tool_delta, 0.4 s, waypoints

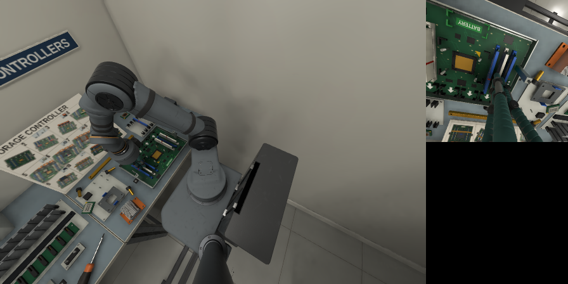R -376 707 275, 0 100 2, 52 2 -86, 2. Base. Camera 751, 0 86 51, 100 0 0

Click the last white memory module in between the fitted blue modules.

R504500515499502500502 B500500500
